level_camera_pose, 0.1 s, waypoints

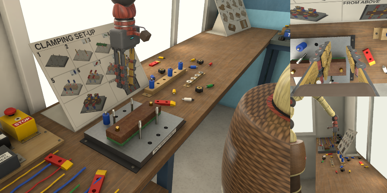R -63 336 717, 0 100 -1, 58 0 81, 36. Base. Camera 460, 0 49 87, 100 1 0
R484584429500600499558500581036 B500500500

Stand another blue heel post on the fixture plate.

R503584461500600501558499581036
